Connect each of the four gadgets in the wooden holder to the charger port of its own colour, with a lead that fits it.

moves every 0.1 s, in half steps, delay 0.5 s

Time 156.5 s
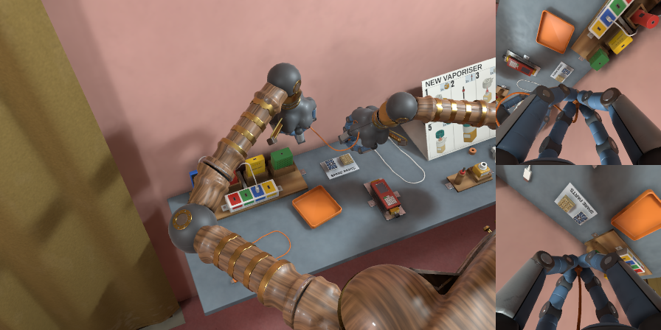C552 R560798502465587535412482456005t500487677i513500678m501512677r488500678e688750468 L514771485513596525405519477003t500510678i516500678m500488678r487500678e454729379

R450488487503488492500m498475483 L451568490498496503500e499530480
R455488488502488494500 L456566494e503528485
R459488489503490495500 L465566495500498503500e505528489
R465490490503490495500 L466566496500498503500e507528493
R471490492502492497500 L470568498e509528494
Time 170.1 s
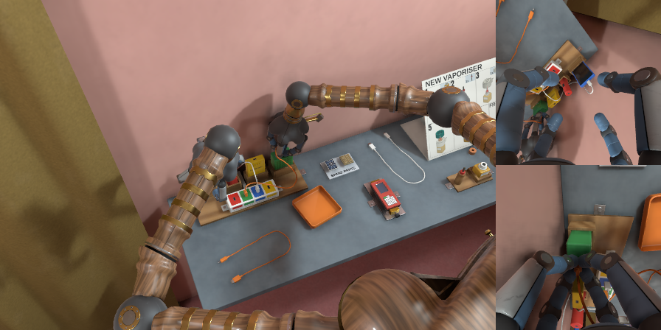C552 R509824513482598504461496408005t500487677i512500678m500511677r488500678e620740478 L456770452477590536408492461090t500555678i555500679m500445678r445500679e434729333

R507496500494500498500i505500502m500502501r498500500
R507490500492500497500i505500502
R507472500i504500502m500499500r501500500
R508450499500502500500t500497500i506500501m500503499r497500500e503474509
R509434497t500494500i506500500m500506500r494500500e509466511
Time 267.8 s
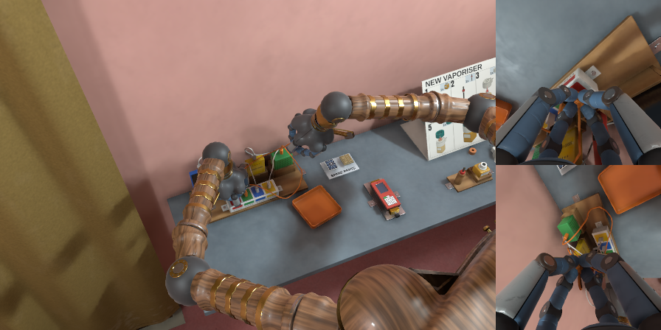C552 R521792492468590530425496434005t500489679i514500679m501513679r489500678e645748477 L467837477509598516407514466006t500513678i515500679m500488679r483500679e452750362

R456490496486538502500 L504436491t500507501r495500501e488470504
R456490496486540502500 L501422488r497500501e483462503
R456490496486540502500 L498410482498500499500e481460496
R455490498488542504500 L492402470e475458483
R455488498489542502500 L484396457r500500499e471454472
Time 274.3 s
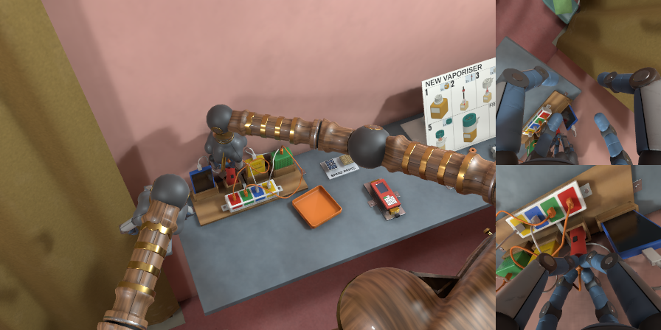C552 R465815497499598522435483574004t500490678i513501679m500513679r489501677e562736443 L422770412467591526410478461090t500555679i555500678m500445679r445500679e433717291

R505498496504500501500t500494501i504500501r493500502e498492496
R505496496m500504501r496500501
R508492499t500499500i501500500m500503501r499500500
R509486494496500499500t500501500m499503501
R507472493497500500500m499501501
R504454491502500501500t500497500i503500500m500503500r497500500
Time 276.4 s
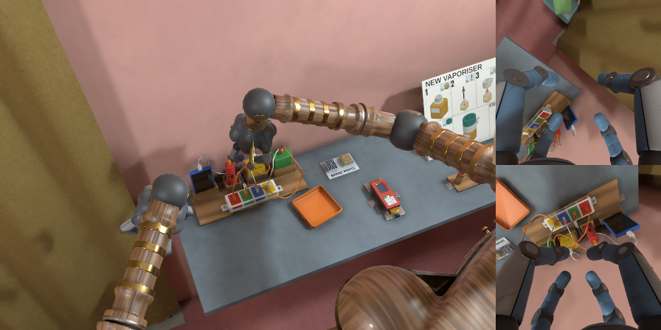C552 R485780479484595526437470572050t500465679i534500678m500534678r466500678e595748464 L422770412467591526410479461090t500555679i555500678m500445679r445500679e433717290

hold
hold
hold
hold
hold
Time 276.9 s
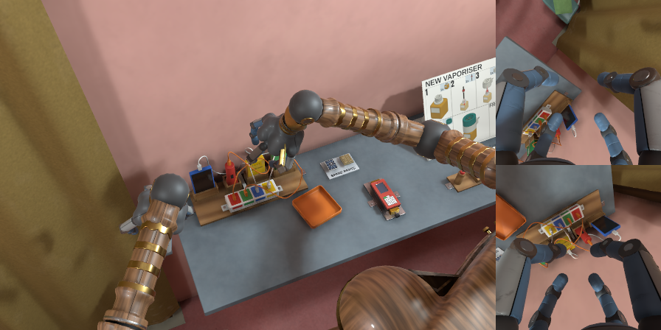C552 R495772471463589525443457570059t500460679i540500678m500539679r460500678e612760466 L422770412467591526410478461090t500555679i555500678m500445679r445500679e433717290

R504500501
hold
hold
R503498500
hold
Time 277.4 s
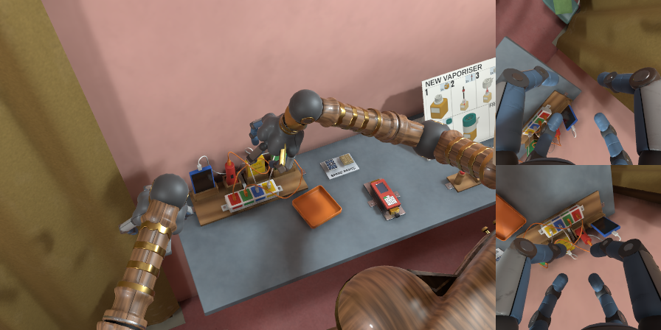C552 R495772471463590524443458570059t500460679i540500678m500539679r460500678e612760466 L422770412467591526410478461090t500555679i555500678m500445679r445500679e433717290

hold
hold
hold
hold
hold
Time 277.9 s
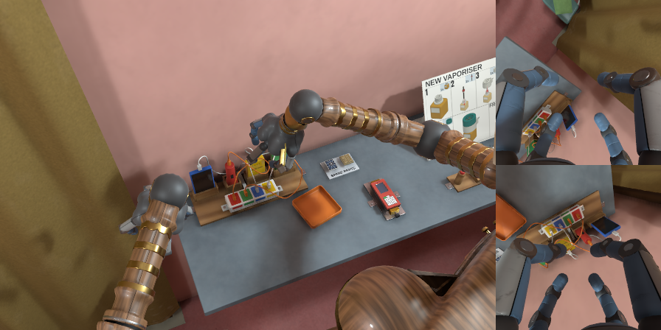C552 R495772471463590524443458570059t500460679i540500678m500539679r460500678e612760466 L422770412467591526410478461090t500555679i555500678m500445679r445500679e433717290

hold
hold
hold
hold
hold
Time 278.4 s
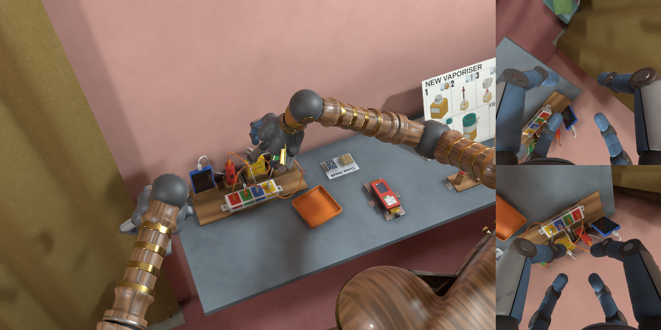C552 R495772471463590524443458570059t500460679i540500678m500539679r460500678e612760466 L422770412467591526410478461090t500555679i555500678m500445679r445500679e433717290

done
